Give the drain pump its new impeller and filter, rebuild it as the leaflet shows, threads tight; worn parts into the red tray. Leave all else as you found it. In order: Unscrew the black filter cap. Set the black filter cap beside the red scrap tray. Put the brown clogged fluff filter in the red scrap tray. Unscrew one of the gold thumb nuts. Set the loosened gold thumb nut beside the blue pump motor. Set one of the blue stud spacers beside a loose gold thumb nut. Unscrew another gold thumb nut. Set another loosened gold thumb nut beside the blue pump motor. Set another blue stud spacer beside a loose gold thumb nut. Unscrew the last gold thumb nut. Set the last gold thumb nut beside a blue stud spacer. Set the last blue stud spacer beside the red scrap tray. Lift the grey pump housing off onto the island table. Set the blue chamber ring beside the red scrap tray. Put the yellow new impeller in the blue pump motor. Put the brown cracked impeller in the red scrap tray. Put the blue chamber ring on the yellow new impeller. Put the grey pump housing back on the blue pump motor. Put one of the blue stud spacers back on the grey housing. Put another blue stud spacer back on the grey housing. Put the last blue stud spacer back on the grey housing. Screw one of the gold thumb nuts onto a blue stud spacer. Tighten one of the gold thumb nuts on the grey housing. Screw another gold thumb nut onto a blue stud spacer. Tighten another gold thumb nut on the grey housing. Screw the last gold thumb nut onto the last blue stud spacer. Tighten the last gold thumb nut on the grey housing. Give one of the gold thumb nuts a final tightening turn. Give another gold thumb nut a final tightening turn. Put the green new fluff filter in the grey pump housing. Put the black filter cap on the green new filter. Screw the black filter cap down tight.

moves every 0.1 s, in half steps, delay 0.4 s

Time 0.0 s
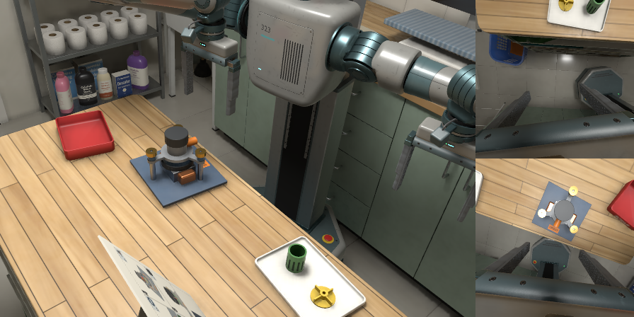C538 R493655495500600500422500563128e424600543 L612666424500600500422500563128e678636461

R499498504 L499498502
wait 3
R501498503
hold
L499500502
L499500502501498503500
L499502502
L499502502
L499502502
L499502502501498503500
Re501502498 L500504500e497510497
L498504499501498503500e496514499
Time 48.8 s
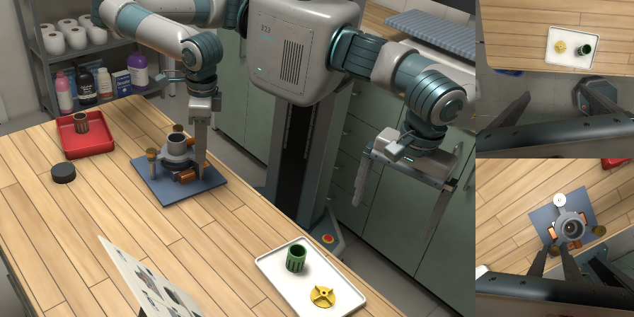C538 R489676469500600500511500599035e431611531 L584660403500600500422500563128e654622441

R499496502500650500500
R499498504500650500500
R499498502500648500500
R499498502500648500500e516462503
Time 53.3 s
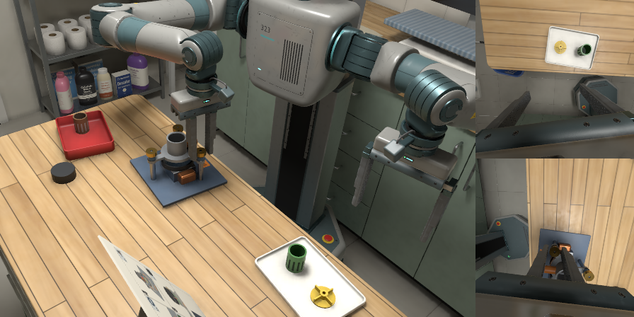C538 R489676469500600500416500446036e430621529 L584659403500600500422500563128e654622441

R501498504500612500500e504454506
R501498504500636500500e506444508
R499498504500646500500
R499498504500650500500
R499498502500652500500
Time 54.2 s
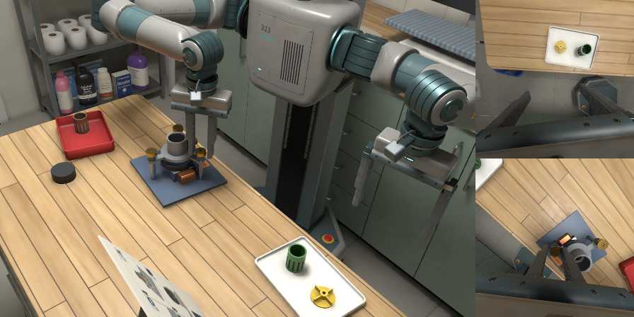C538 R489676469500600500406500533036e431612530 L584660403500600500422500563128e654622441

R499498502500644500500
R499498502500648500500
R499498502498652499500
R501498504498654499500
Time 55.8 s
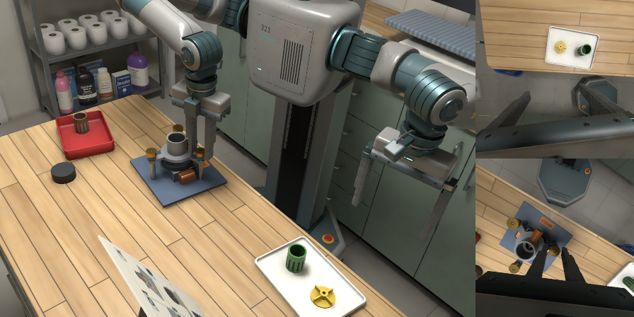C538 R489676469500600500581500441036e437591534 L584659403500600500422500563128e654622441

R499498502499452502500
R499496502500404500500
R499496502500366500500e479542493
R499496502500350500500
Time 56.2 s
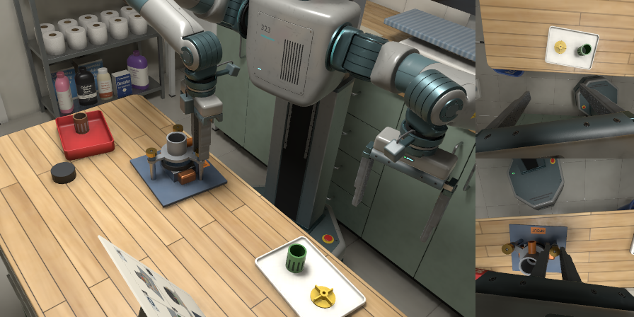C538 R489676469500600500546500411026e439587535 L584659403500600500422500563128e654622441

R499496502500346500500
R499496502500344500500
R499496502501346498500e486544491
R501496503501346498500
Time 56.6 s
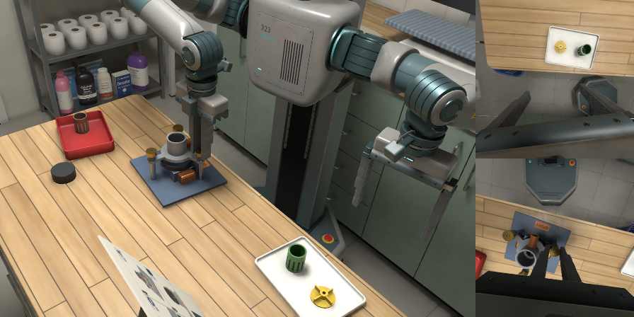C538 R489676469500600500577500436026e437591534 L584660403500600500422500563128e654622441

R501496503500346500500
R501496503500344500500
R501496503501344498500
R501496503501344498500e492536491
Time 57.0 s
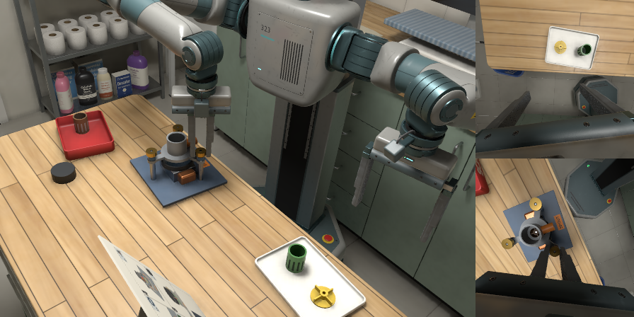C538 R489676469500600500598500518026e434598533 L584659403500600500422500563128e654622441

R501496503501346498500
R501496503500346500500
R501496503500346500500
R501496503502344501500
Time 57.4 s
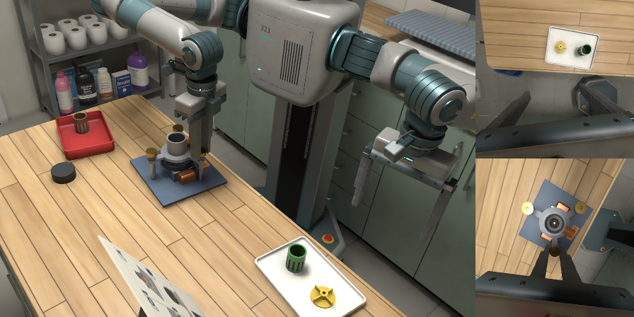C538 R489676469500600500549500587026e432604532 L584659403500600500422500563128e654622441

R501496503502346501500
R501496503502350501500e501528492
R501496503502352501500
R501496503500352500500
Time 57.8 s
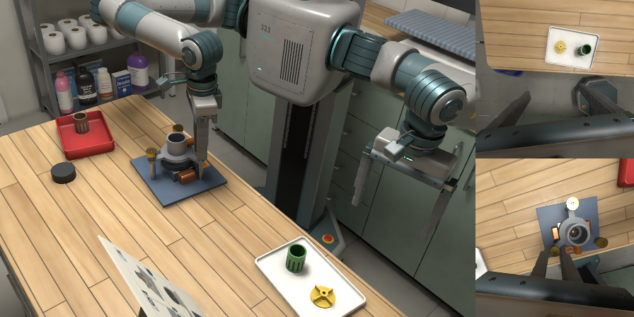C538 R489676469500600500465500594026e431610531 L584659403500600500422500563128e654622441

R501496503500352500500
R501496503500354500500e502516494
R501496503500386500500
R501496503500430500500
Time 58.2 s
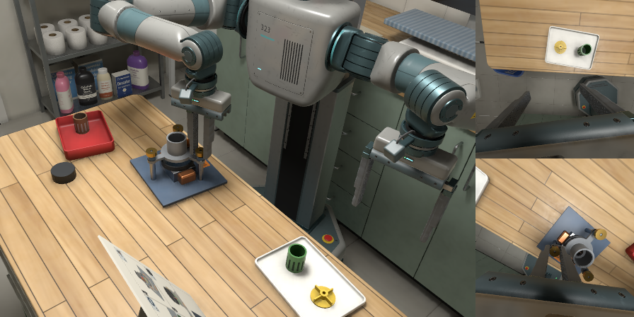C538 R489676469500600500406500535026e430614530 L584660403500600500422500563128e654622441

hold
hold
hold
hold
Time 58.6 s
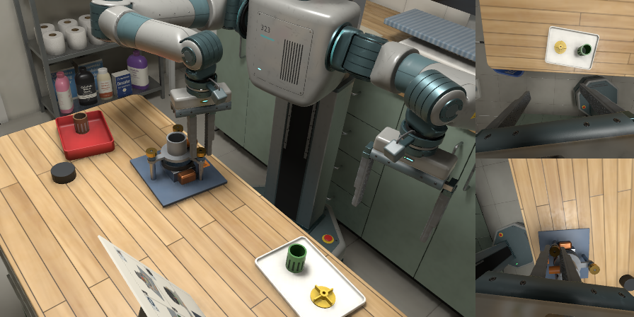C538 R489676469500600500410500457026e430617529 L584659403500600500422500563128e654622441

R499496502500500500510
R499496502500500500509
hold
hold
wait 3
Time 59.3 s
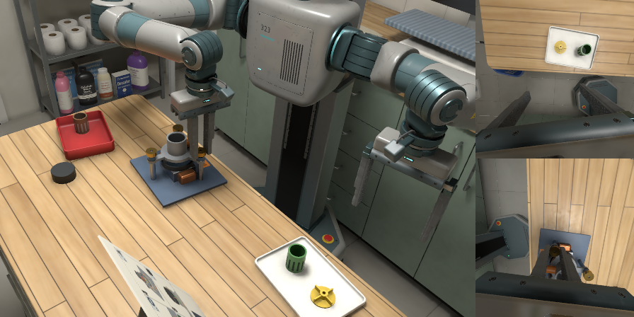C538 R489676469500600500416500445026e430618529 L584659403500600500422500563128e654622441

hold
R501498504500514500500
R501498504500556500500
R501498504500600500500
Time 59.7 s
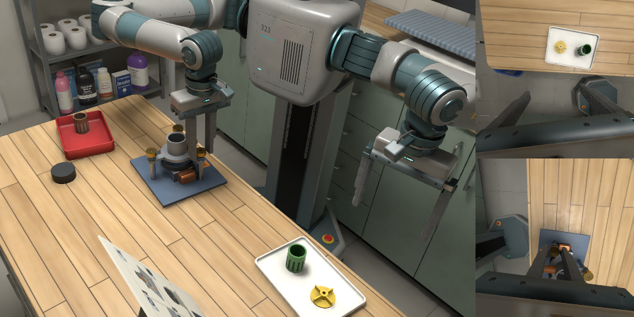C538 R489675469500600500416500445035e430618529 L584660403500600500422500563128e654622441

R499500504500632500500
R499500504500644500500
R499498504500646500500
R501498503500646500500e506474502
R501498503500648500500
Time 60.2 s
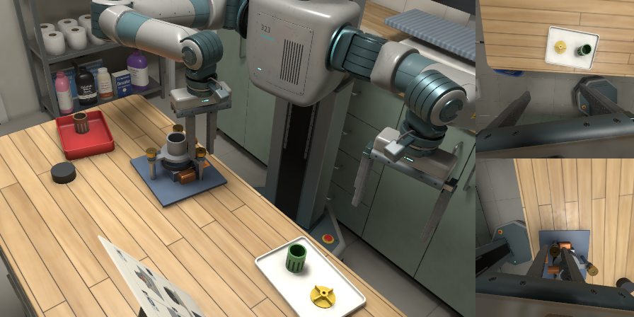C538 R489675469500600500406500467035e430617529 L584660403500600500422500563128e654622441

R499498502500648500500
R499496502498650499500
R499498504498652499500
R499498504498654499500e507470504
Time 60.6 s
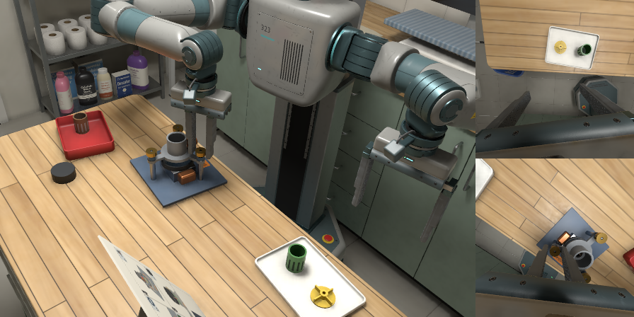C538 R489675469500600500411500546035e431614530 L584660403500600500422500563128e654622441

R499498504500654500500
R501498503500654500500
R501498503500656500500
R501498503498656499500e511464504
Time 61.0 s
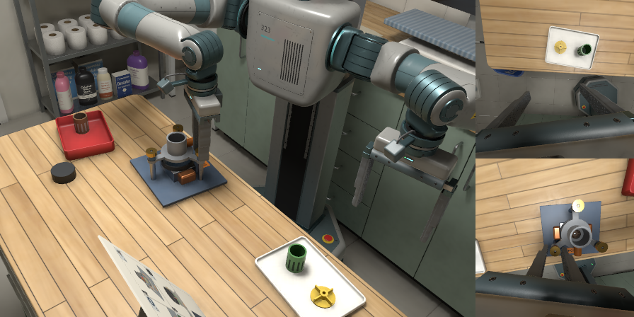C538 R489676469500600500475500597035e431609531 L584660403500600500422500563128e654622441

R499498504498656499500
R499498504498654499500
R499498504500654500500
R499498502500654500500e520458503
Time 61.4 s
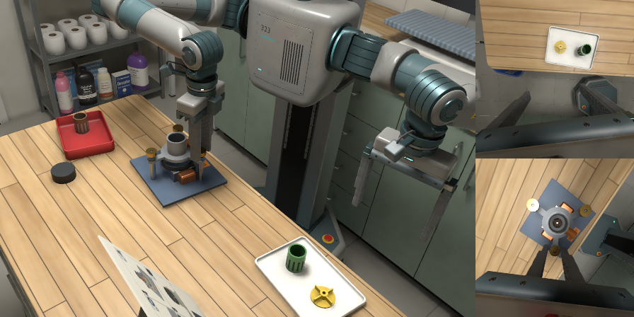C538 R489676469500600500558500581035e432604532 L584659403500600500422500563128e654622441

R499498502500656500500
R499498502500656500500
R499496504500652500465
R499496504500616500500
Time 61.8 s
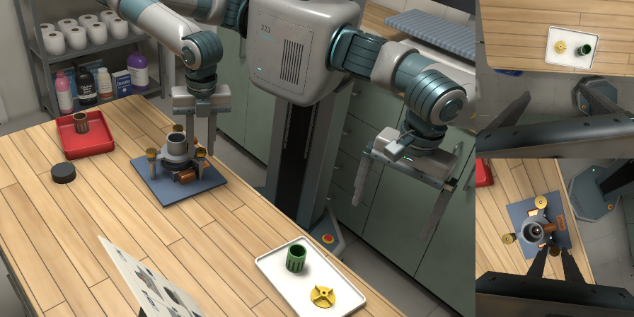C538 R489676469500600500600500507035e434597533 L584659403500600500422500563128e654622441

R499498504498568499500
R501498503
hold
hold
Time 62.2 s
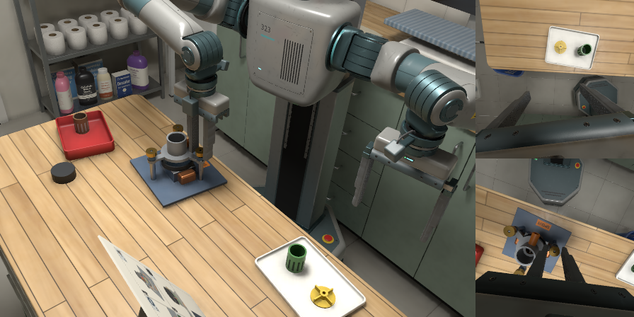C538 R489676469500600500569500428035e438590534 L584660403500600500422500563128e654622441

hold
hold
R499498502500496500500
R499498502500460500500
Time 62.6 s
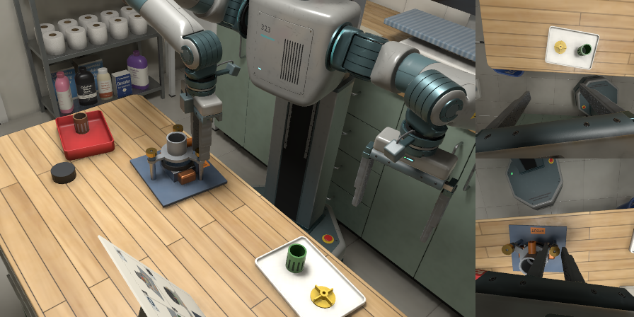C538 R489676469500600500545500411026e439587535 L584659403500600500422500563128e654622441

R499498502500414500500
R499498502500372500500e484540491
R499498502500354500500
R499498502500346500500
R499498502500346500500
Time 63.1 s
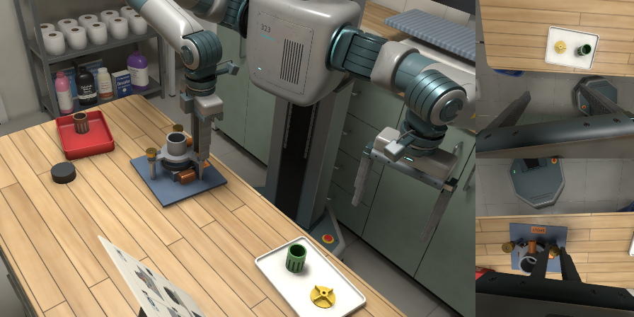C538 R489676469500600500554500416026e438588535 L584659403500600500422500563128e654622441

R499498502500346500500
R501498503500346500500
R501498503500344500500e493538489
R501498503500344500500
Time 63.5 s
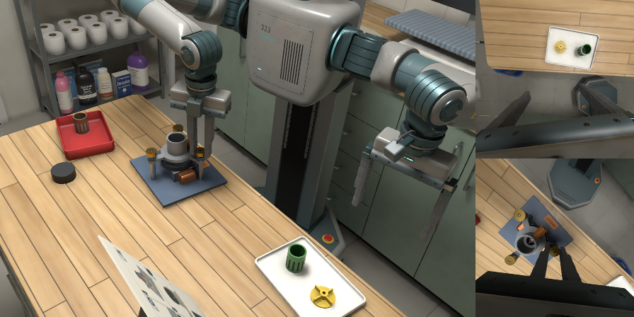C538 R489676469500600500598500480026e435594534 L584659403500600500422500563128e654622441

R501498503500344500500
R501498503500346500500
R501496503500346500500
R501496503500344500500e496532492
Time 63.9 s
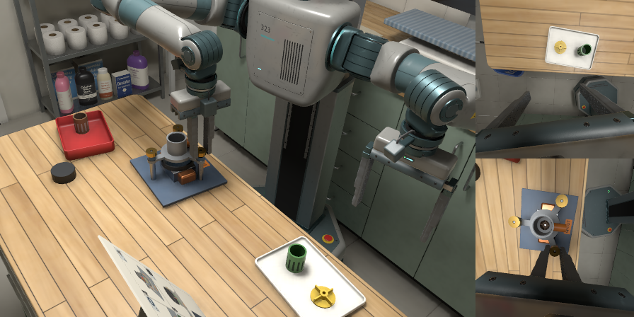C538 R489675469500600500578500563026e433602532 L584659403500600500422500563128e654622441

R501496503500344500500
R501496503500344500500
R501496503500346500500
R501496503500350500500
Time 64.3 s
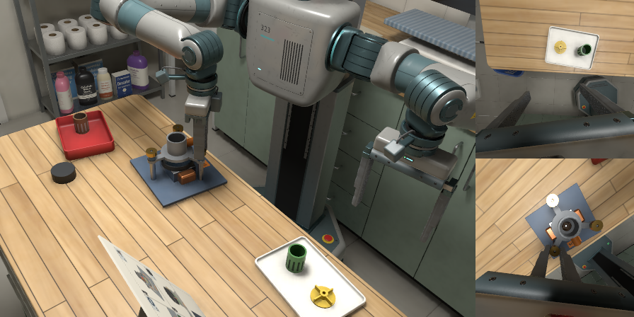C538 R489675469500600500502500600026e432607531 L584659403500600500422500563128e654622441

R501496503500352500500e501524492
R501496503500352500500
R501494503500352500500
R501492503500352500500
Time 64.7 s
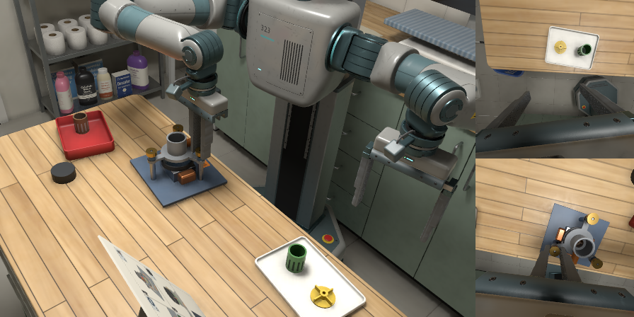C538 R489675469500600500424500566026e431612530 L584659403500600500422500563128e654622441

R501490503500376500500
R499494502500422500500
R499496504500464500500
hold
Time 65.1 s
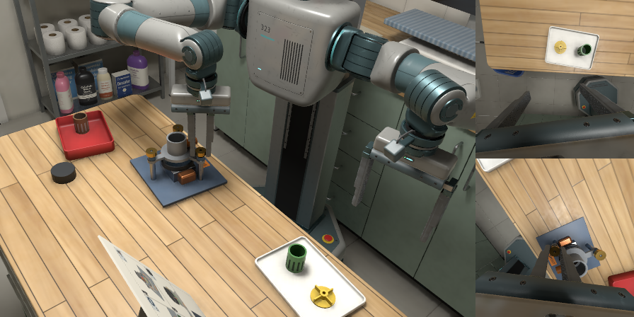C538 R489675469500600500401500488026e430616530 L584659403500600500422500563128e654622441

hold
hold
hold
hold
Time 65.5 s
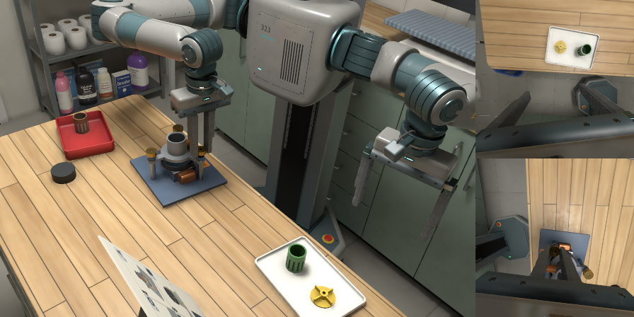C538 R489674469500600500416500446026e430618529 L584660403500600500422500563128e654622441

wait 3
R499480504
R500466500500504500500
R501464479500530500500
R503480453500560500500e537476472
R503516427500592500500
R502550412499614502500
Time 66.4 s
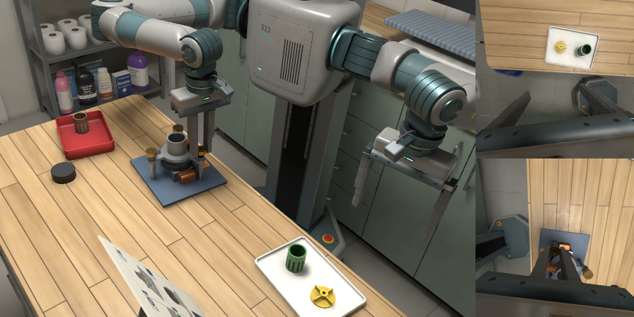C538 R489674469500600500416500446026e430618529 L584660403500600500422500563128e654622441

R502580412499624502500
R500596418497628501500
R501598435497620501500
R499594451496606501500
